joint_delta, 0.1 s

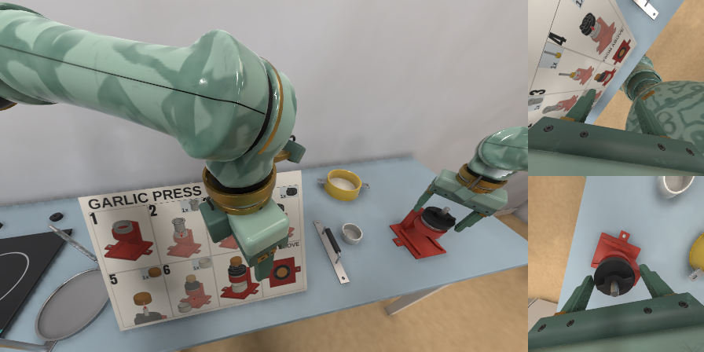R joints -50 116 44 94 127 -84 -94, 489 -435 113, 0 1 -100, 64 77 1, 80. L joints 125 20 -89 127 146 -101 82, 301 37 251, 0 0 -100, -82 -58 0, 70. Torso joints 288. Base. Head 4 41. Camera 170 5 511, 75 5 -66, 6 -100 0

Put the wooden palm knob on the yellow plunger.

R500499501501499500494500 L500500500501500500500500 B500500500
